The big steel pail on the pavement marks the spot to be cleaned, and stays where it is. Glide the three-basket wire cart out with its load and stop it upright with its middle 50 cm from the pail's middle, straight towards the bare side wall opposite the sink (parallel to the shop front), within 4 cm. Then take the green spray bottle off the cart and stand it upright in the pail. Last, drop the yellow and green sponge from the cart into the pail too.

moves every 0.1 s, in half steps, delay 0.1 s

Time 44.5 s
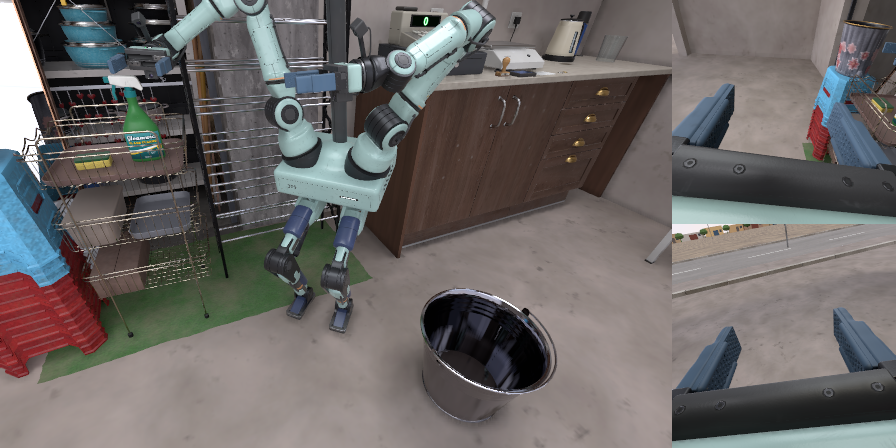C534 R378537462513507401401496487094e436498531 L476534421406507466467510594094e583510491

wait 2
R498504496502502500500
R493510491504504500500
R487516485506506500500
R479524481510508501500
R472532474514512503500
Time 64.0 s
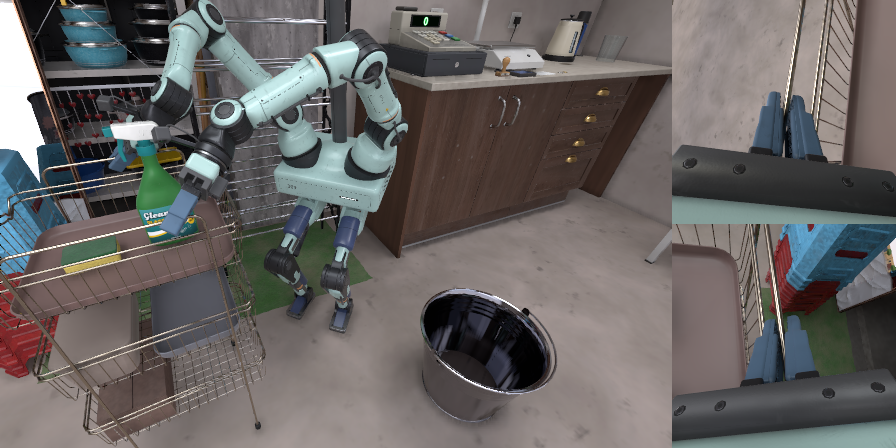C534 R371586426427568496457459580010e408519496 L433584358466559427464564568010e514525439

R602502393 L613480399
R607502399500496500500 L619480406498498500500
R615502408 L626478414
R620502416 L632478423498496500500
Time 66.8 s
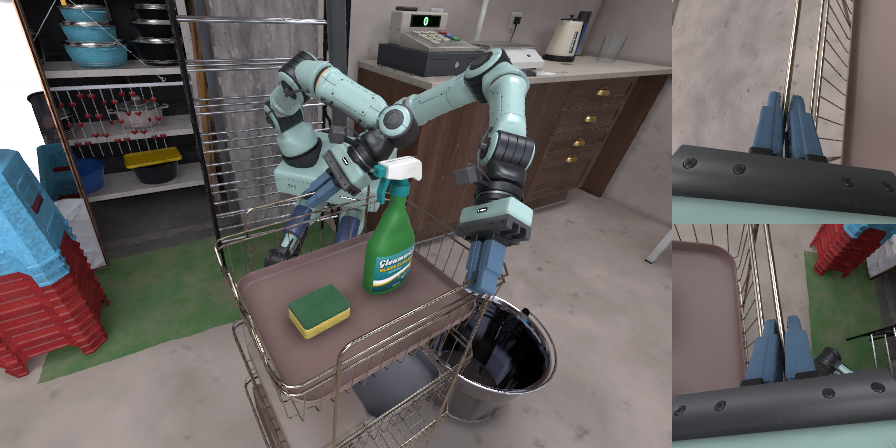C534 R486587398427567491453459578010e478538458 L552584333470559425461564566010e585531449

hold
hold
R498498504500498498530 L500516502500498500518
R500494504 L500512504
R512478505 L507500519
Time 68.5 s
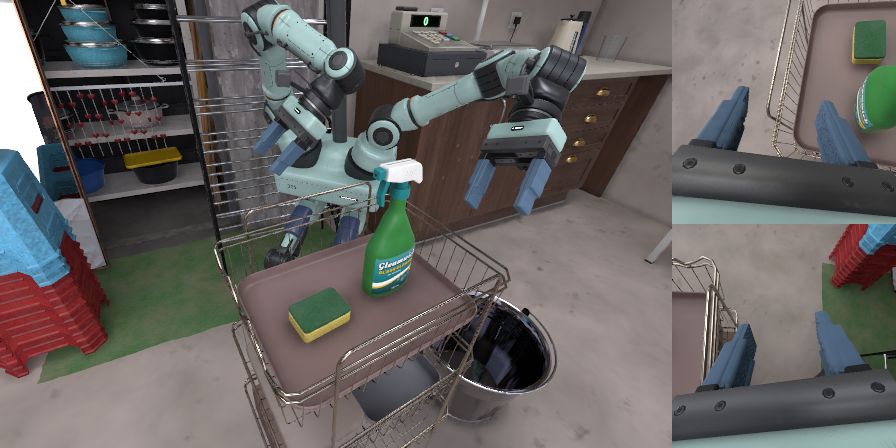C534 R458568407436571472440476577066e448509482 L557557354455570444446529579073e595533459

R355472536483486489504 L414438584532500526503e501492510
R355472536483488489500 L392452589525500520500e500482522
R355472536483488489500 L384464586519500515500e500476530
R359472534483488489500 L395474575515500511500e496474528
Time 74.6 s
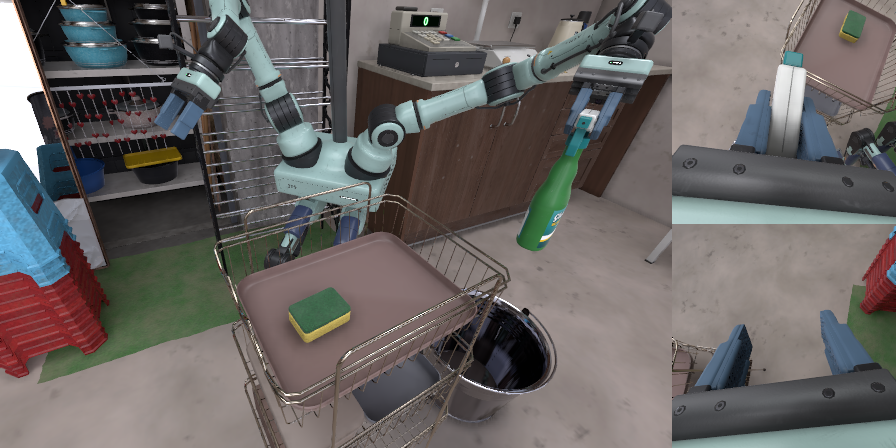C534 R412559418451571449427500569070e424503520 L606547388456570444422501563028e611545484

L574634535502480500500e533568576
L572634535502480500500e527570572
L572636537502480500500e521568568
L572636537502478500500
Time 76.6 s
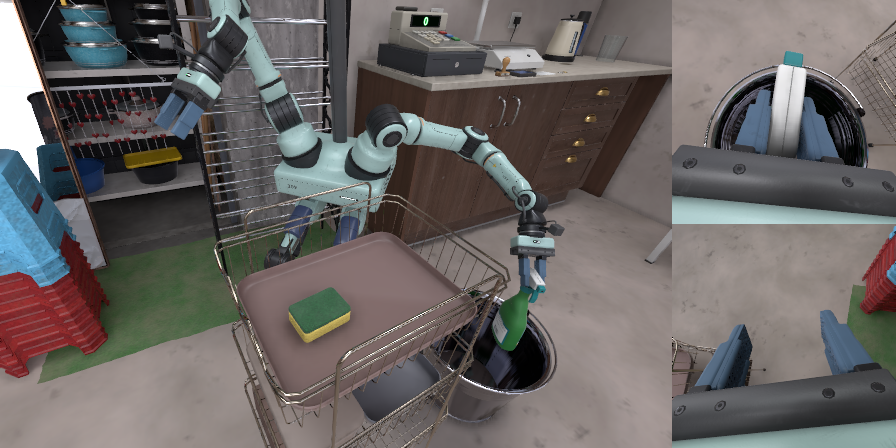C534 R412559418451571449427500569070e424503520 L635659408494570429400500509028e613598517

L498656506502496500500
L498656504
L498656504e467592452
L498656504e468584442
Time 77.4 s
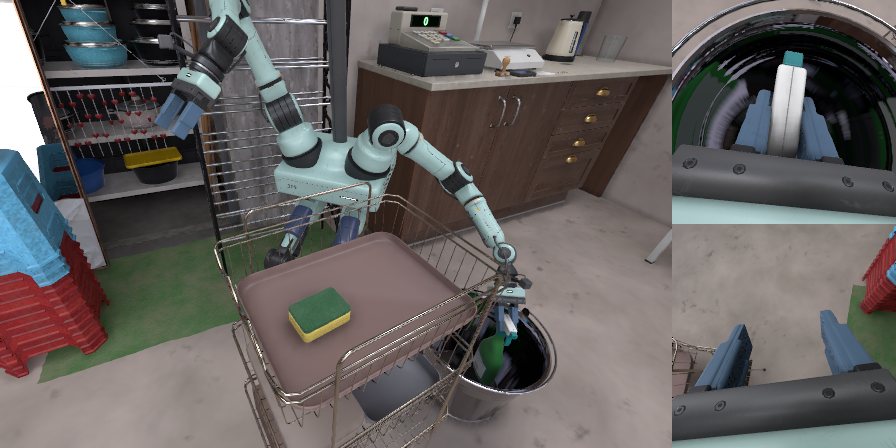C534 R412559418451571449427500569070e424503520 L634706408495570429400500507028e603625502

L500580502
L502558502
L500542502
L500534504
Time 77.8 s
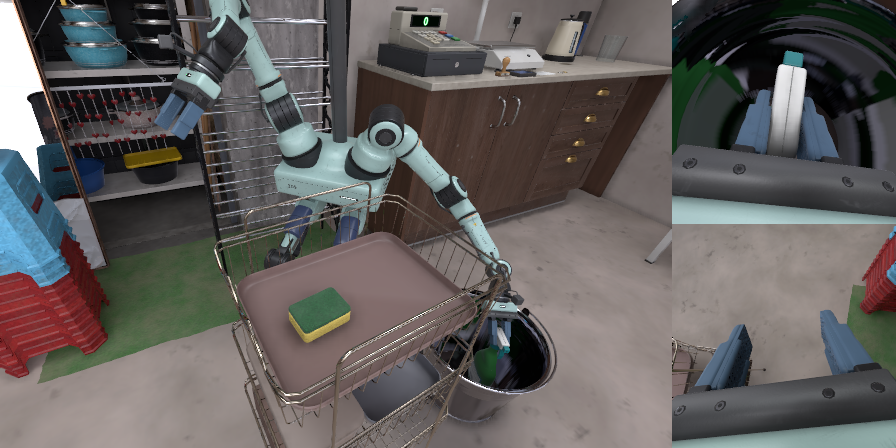C534 R412559418451571449427500569070e424503520 L634719409495570429400500507028e598631493

L498522502
hold
hold
hold
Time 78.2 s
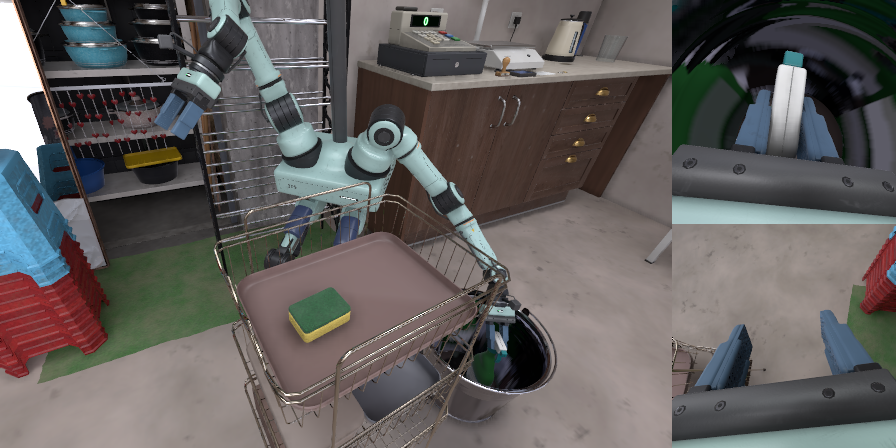C534 R412559418451571449427500569070e424503520 L634723409495570429400500507028e596633490

hold
L500496502
hold
hold
hold
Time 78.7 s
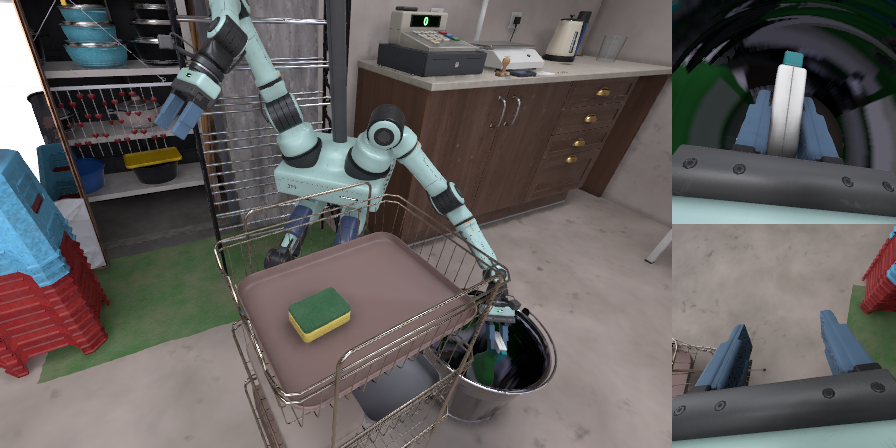C534 R412559418451571449427500569070e424503520 L634723409495570429400500507028e596633491

hold
L502500498500500500538
hold
hold
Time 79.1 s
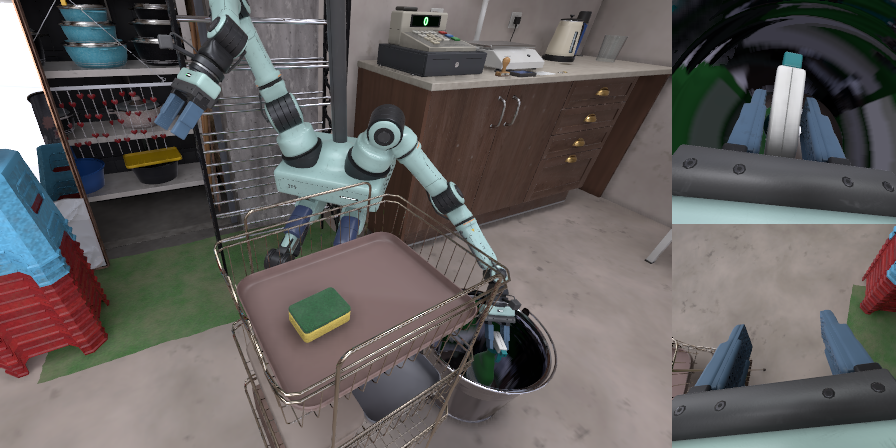C534 R412559418451571449427500569070e424503520 L634723409495570429400500507066e596633490

hold
L500496504
L501480518
L502460532e533466570
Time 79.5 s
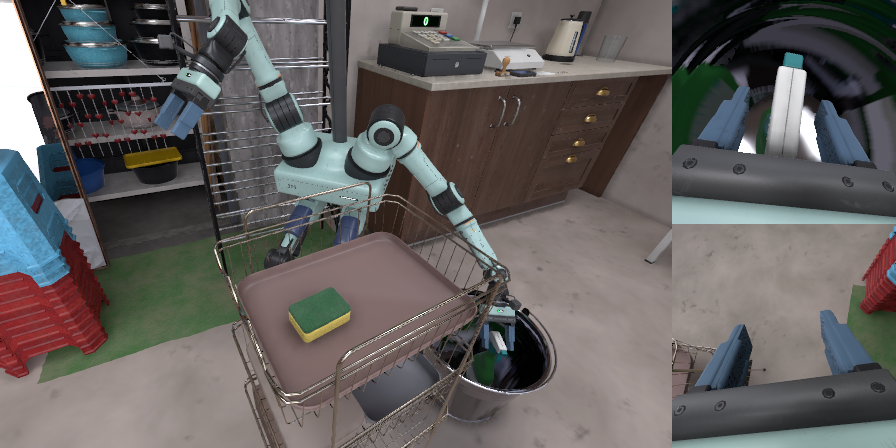C534 R412559418451571449427500569070e424503520 L634722409495570429400500507066e596633491

L503438548
L502418552500502500500
L501400546500506502500
L500382528500512502500
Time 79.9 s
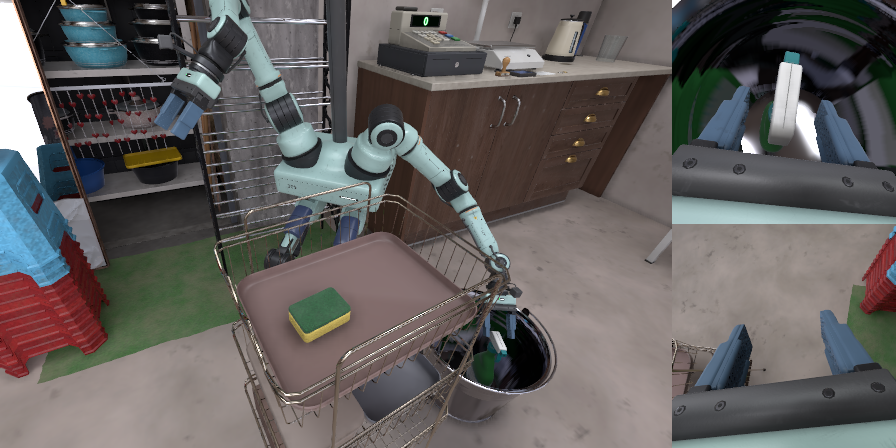C534 R412559418451571449427500569070e424503520 L635712416495570429400501507066e603624505

L502366506500518502500
L503354486500524502500
L504348474500528502500
L504344468500528502500
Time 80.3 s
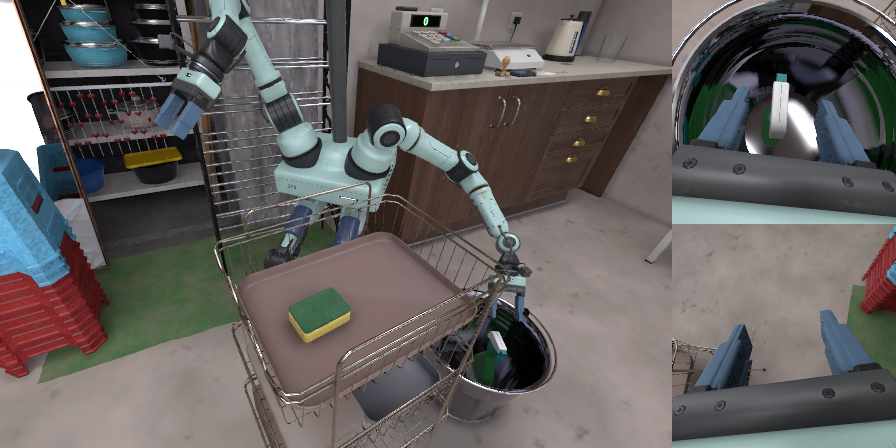C534 R412559418451571449427500569070e424503520 L636691416487570430402500518066e611609511

L504342466498528500500
L502342466498528500500
L502342466498530502500
L504342466498530502500
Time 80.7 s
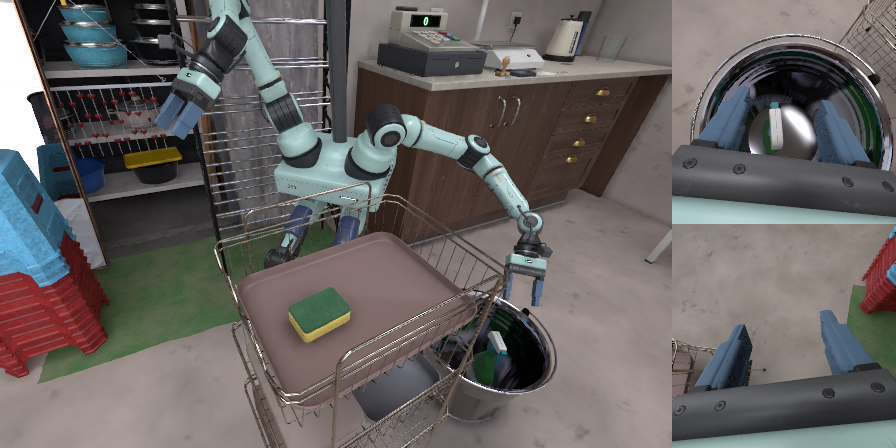C534 R412559418451571449427500569070e424503520 L636667411477570432405500532066e616596510

L504342466498530502500
L502340466498528502503
L500340466498528502500
L494342466500528500500
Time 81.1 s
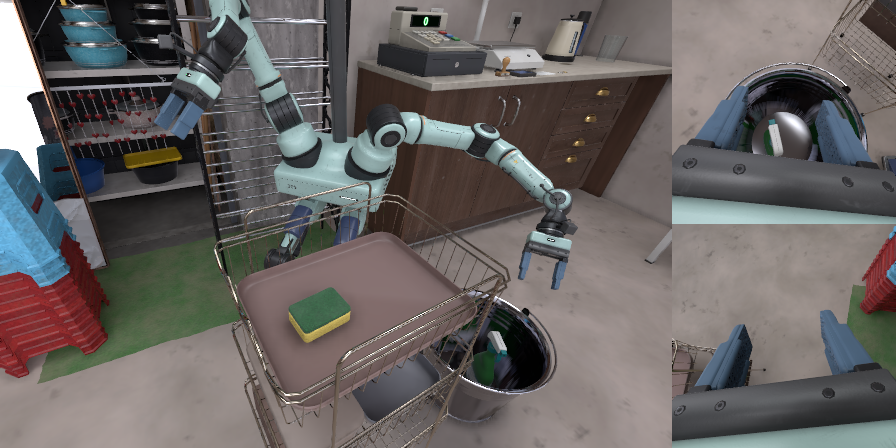C534 R412559418451571449427500569070e424503520 L637644406467569436411499545069e618585505

L486342465500528500500
L472344464498530500505
L458348463498530502500
L444352464498528502503e499442454
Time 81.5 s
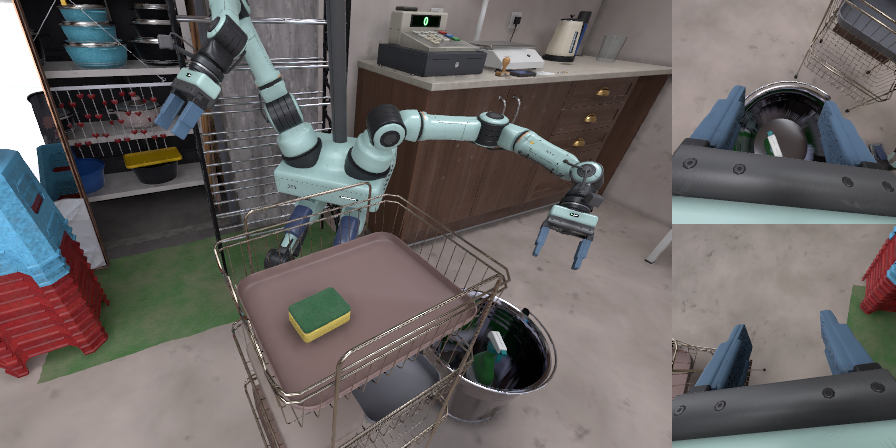C534 R412559418451571449427500569070e424503520 L634620401457569441419500558074e619574498

L428360465498528502500e497448460
L414368466498526502503e496462466
L400378469498526500500e494460474
L386390470500524500503e494462474
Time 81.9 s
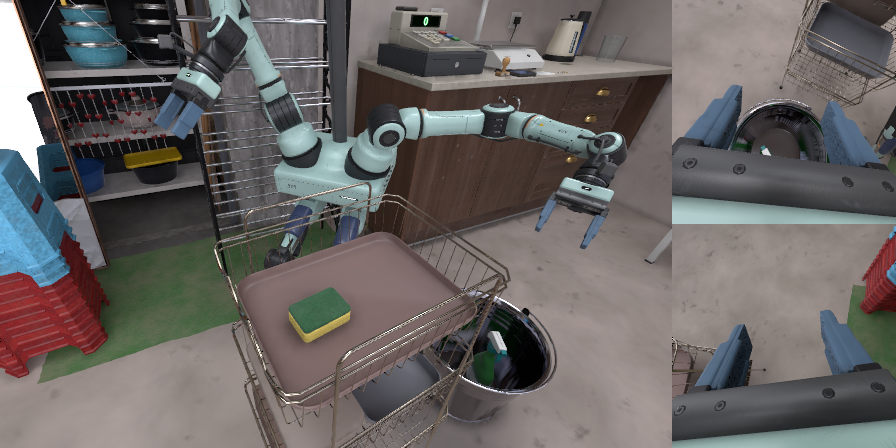C534 R412559418451571449427500569070e424503520 L623600395449568447428500569080e618567493

L374402471500522500500e491454479
L366412473500520502506e489454481
L359422474498518502500e489454481
L355428474498518502500e488454477
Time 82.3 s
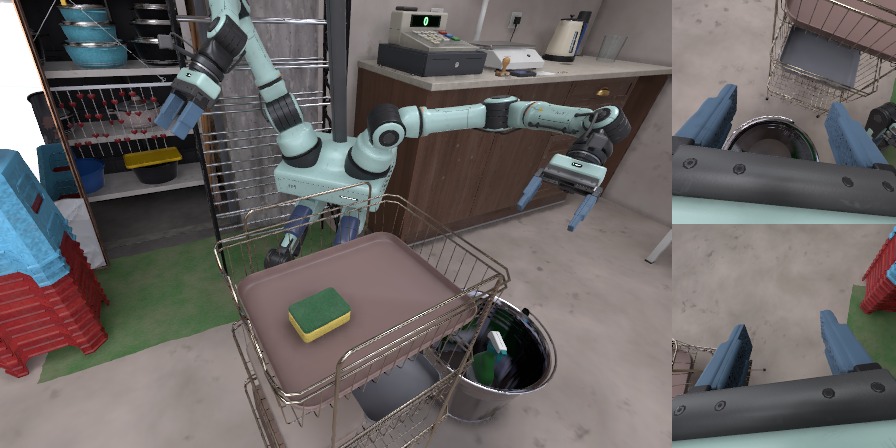C534 R412559418451571449427500569070e424503520 L603586391444568453436500576089e617560490

L351434476498518502500
L349438474500516502503
L350446470500516500500
L348456466500514500500
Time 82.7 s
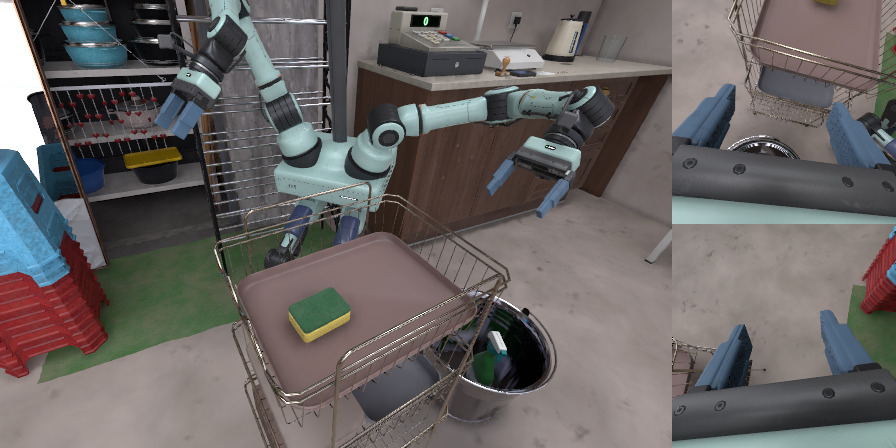C534 R412559418451571449427500569070e424502520 L581576387439567458442500582092e615553485

L346468459498512500500
L347482455e470464434
L347496449500506502500e465464427
L349508444500504502500
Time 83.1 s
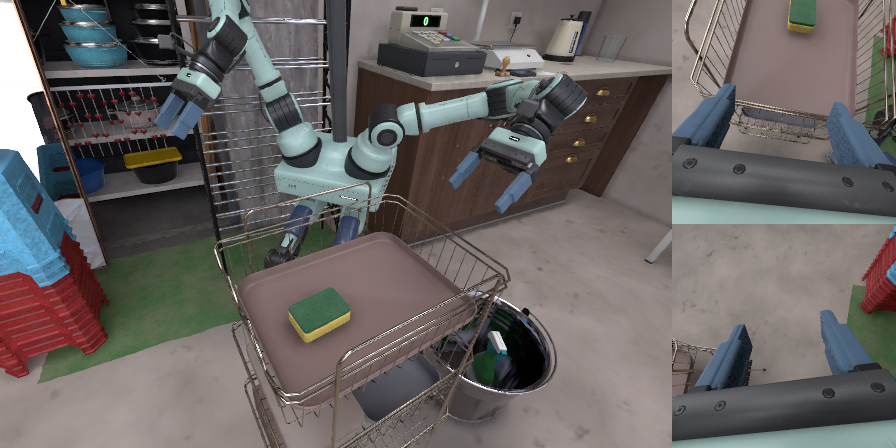C534 R412559418451571449427500569070e424503520 L558572381437567461447500585092e611548475

L352518440
L354524438
L354530436
L358536436
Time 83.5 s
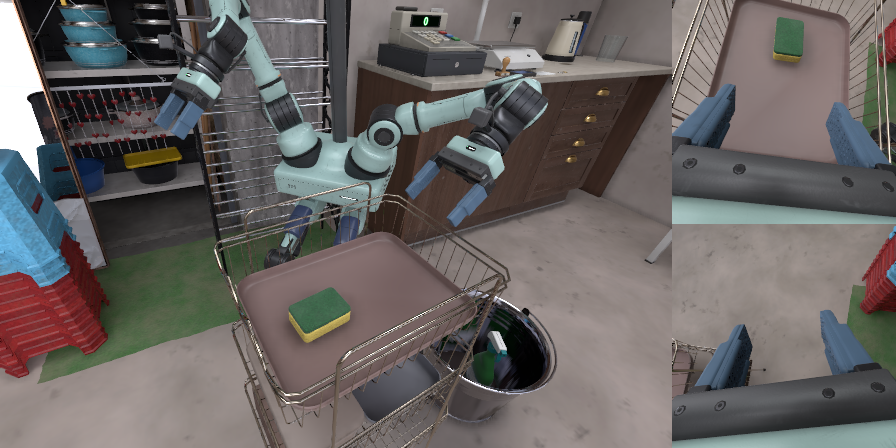C534 R412559418451571449427500569070e424503520 L536575371436567462448499585092e604544462

L364552439
L378572442
L399594449e445518422
L421606456
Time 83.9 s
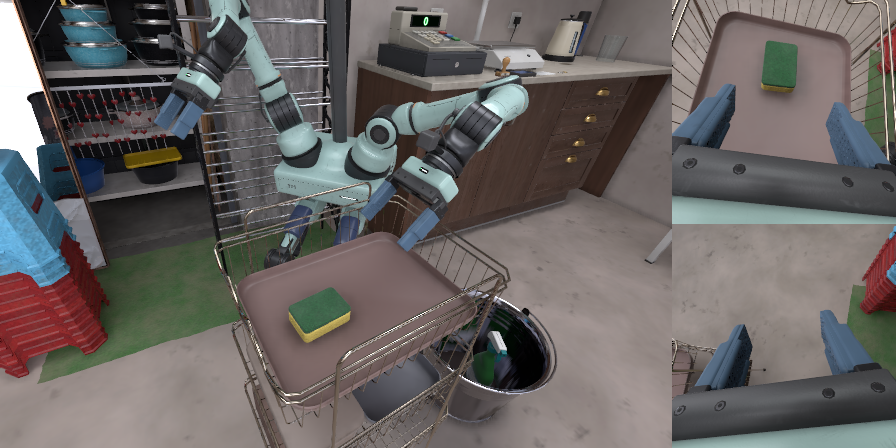C534 R412559418451571449427500569070e424503520 L516584363436567462448499585092e594544448

L446600468
L463580477
L481552487
hold
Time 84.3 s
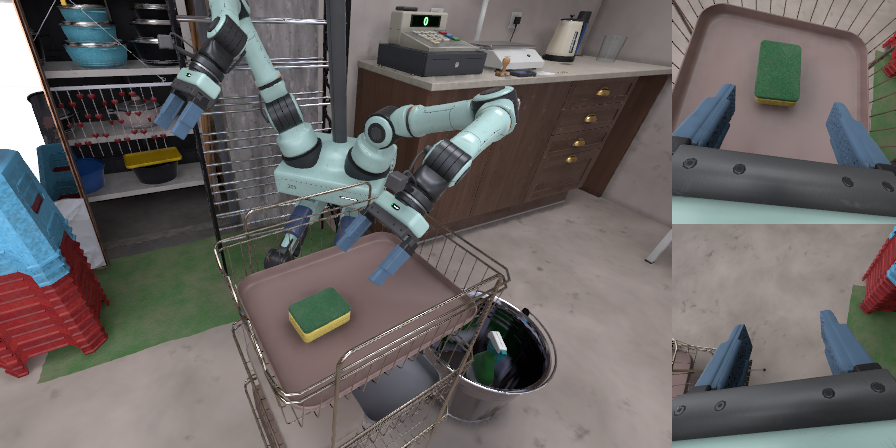C534 R412559418451571449427500569070e424503520 L509597358436567461448499585092e590549441

hold
hold
hold
hold
L489510491500498500500
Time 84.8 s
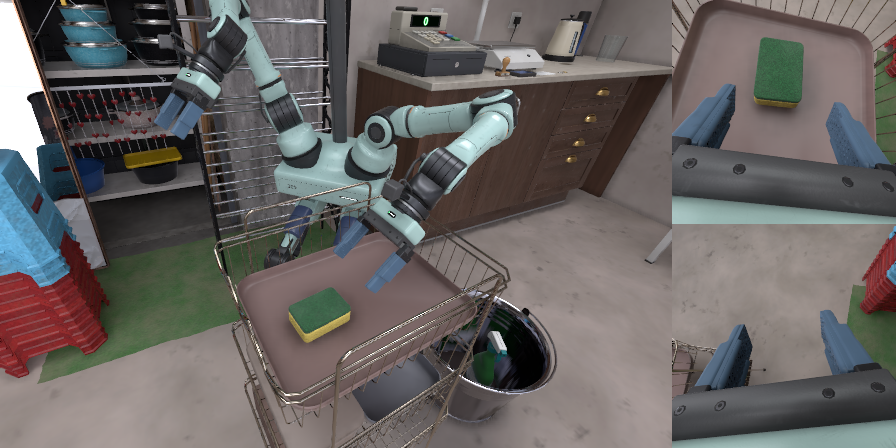C534 R412559418451571449427500569070e424503520 L509599358436567461448500585092e590549441

L475522480500496500500
L460536467500492500500
L451544461500492500500
L450552463
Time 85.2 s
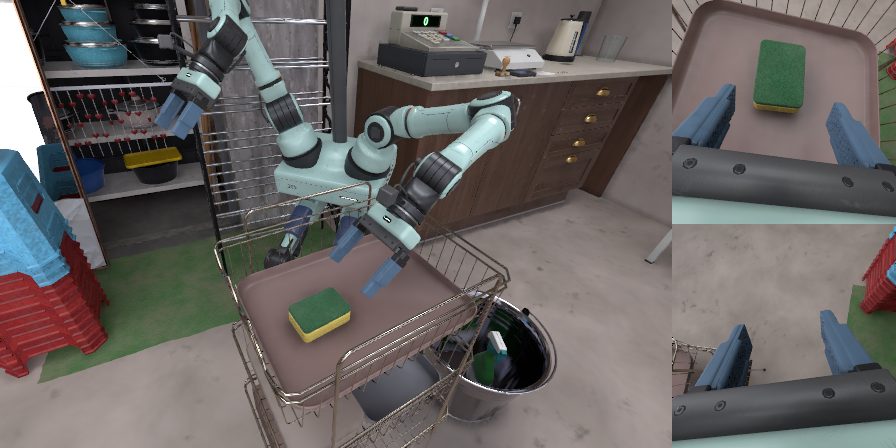C534 R412559418451571449427500569070e424503520 L505602355437567460446500584092e586551437

L452554465498494500500
L456556469
L458554471
L464546475500500500500
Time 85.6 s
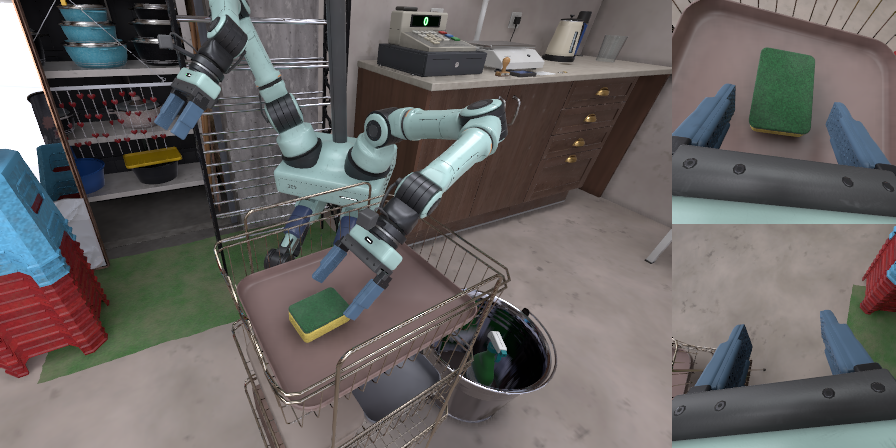C534 R412559418451571449427500569070e424503520 L498610350438567458443500582092e579555431

L471536480
L481522487
hold
hold
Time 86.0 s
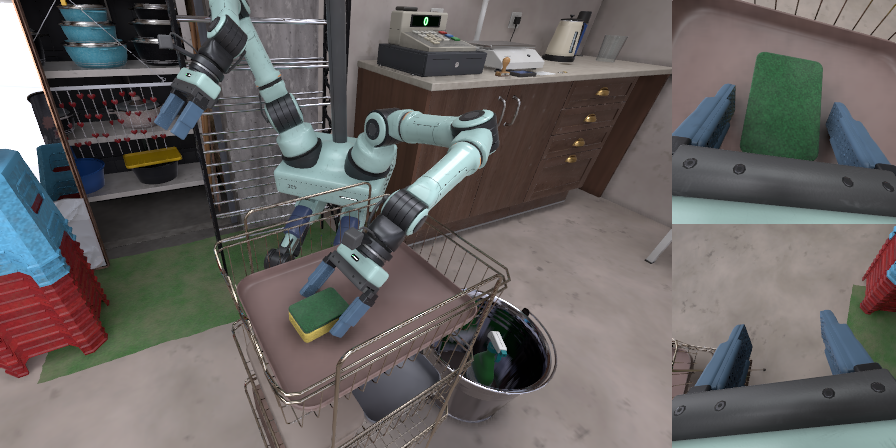C534 R412559418451571449427500569070e424503520 L494615347438567458444500583092e576559428

L498502500500500500460
L500502500500500500460
L500500500500500500460
L500500500
L500500500500500500460
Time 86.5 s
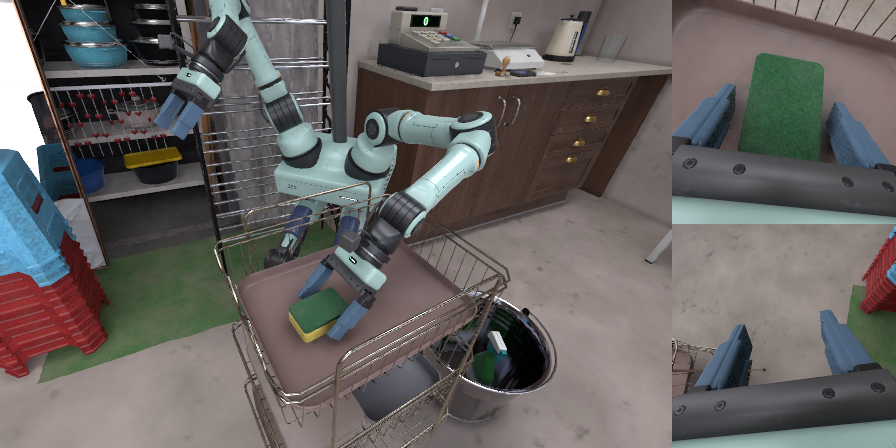C534 R412559418451571449427500569070e424503520 L493616347438567458444500583072e576559427

L500500500500500500490
L500502500500500500490
L500502500500500500490
L500502500500500500490
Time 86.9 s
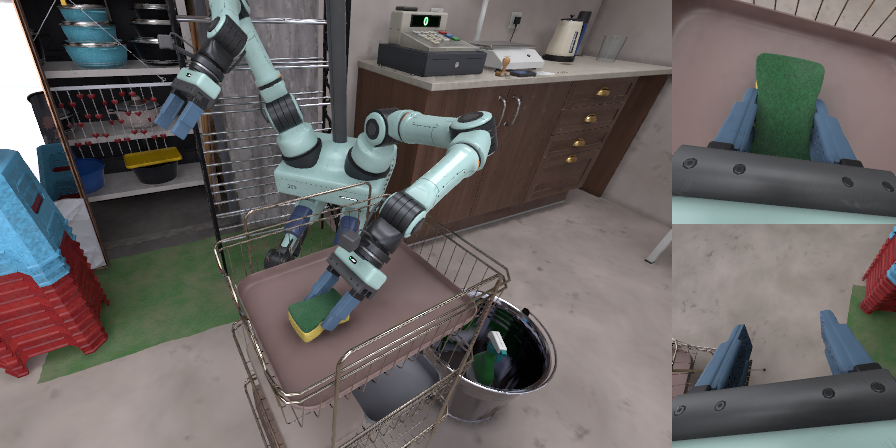C534 R412559418451571449427500569070e424503520 L493616347438567458444500583043e576559427

L500502500500500500490
L500502500500500500490
L500502500500500500490
L500502500500500500490
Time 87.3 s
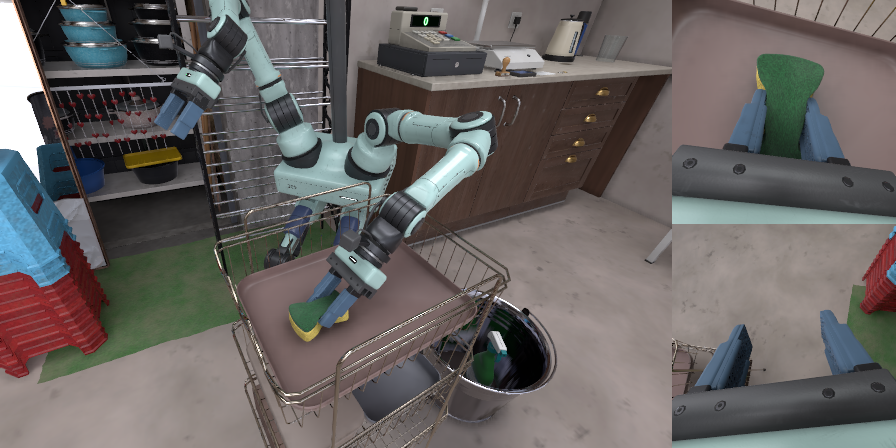C534 R412559418451571449427500569070e424503520 L493616347438567458444500583030e576559428

L500504500500500500490
L502500500
L504486502
L508468505
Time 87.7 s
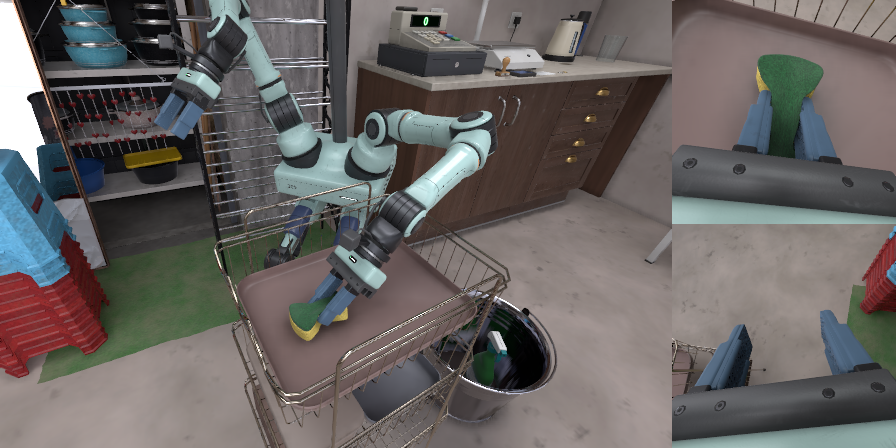C534 R412559418451571449427500569070e424503520 L493615347438566458444500583026e576558428

L510444507500500500494
L512426507
L512424507
L510438507
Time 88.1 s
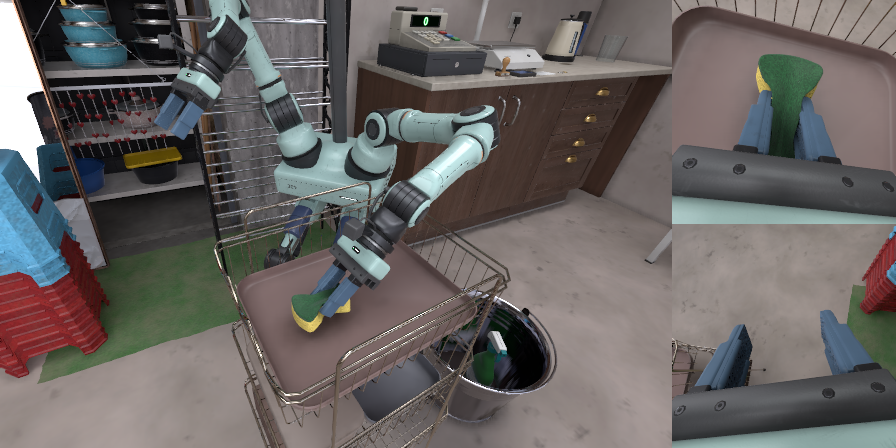C534 R412559418451571449427500569070e424503520 L495608348438566458444500583025e577554430

L506458504
hold
hold
hold
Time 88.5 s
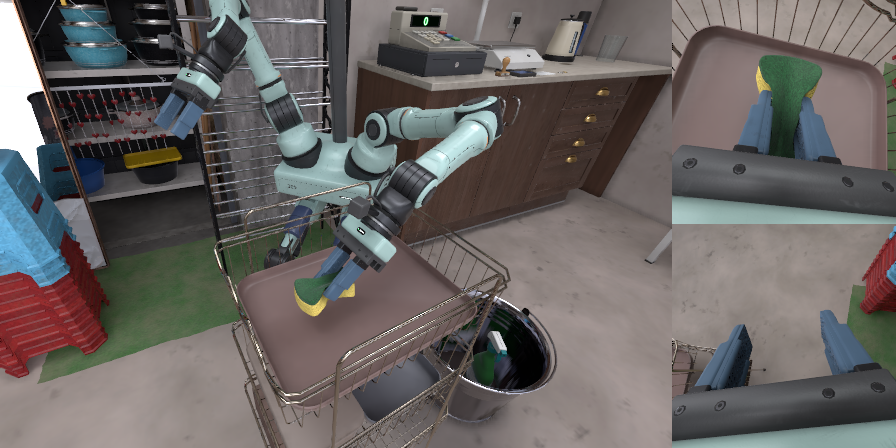C534 R412559418451571449427500569070e424503520 L496601348438567458444500583025e578551431

hold
hold
L511482509500498500500
L527460516502496498500
L548430527502492498500
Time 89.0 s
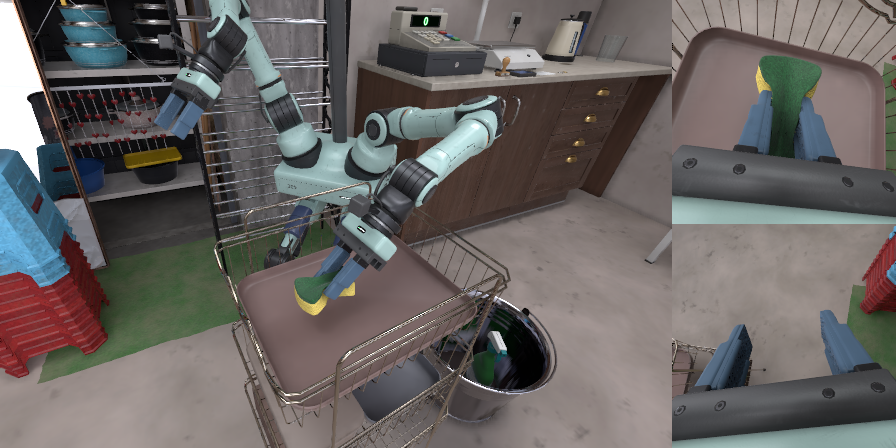C534 R412559418451571449427500569070e424503520 L496600349438566458443500582025e579549432

L566408537502490498500
L579394546502490500500e543422577
L591392548502488500500e546424587
L605402549502488500500
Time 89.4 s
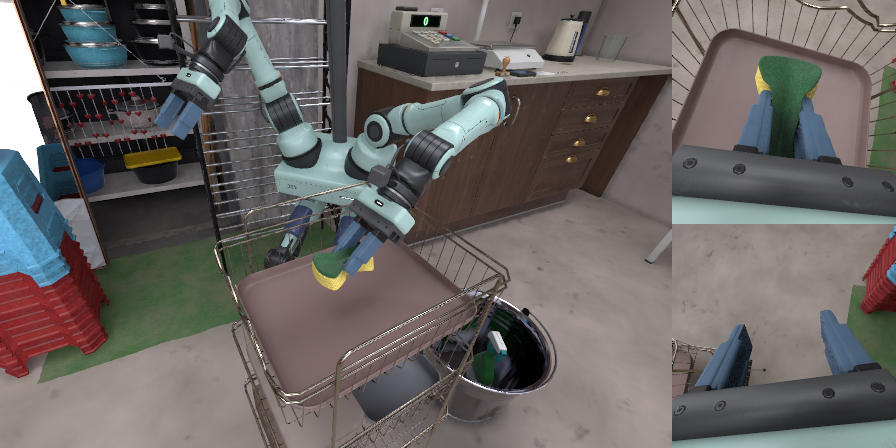C534 R412559418451571449427500569070e424503520 L506587354441567455439500579025e585539443

L617418548502486498500
L631438545502484498500
L643458542502482498500
L652476538502480498500
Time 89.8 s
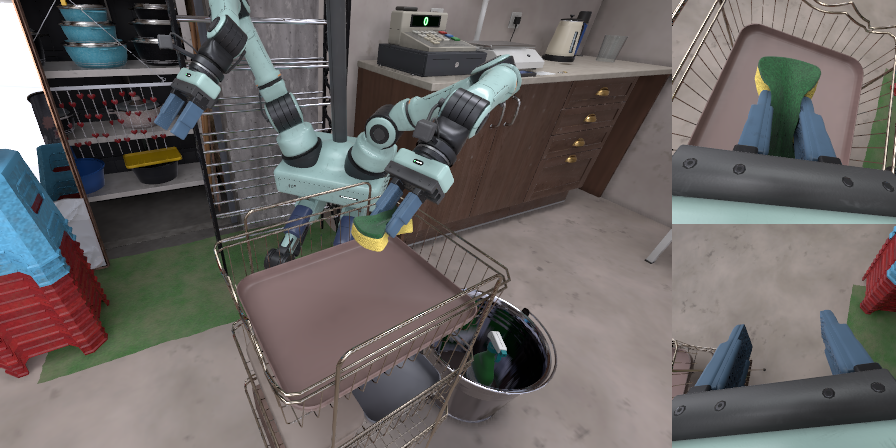C534 R412559418451571449427500569070e424502520 L523574361445568451433500575025e593532457

L656488535502478500500
L658492535502478500500
L658498535502478498500e555530580
L658504537502478498500
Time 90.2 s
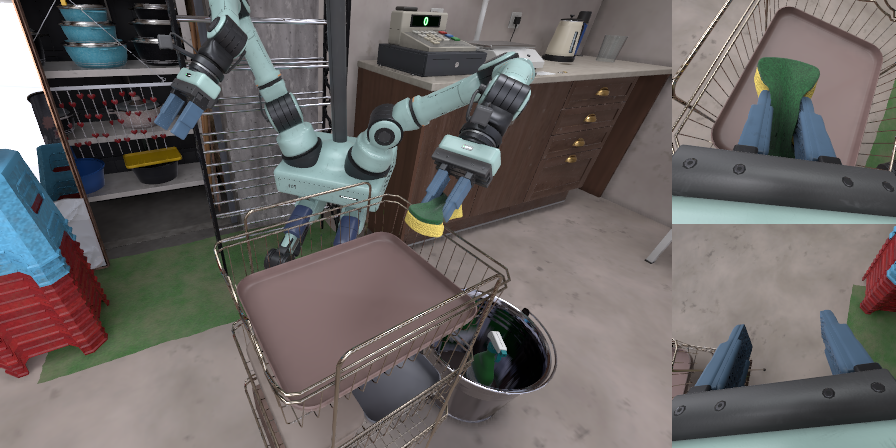C534 R412559418451571449427500569070e424502520 L546572366451568446426499567025e602535470

L656514541502478498500
L649532546504476498500
L641550554504476498500
L628570559504474498500
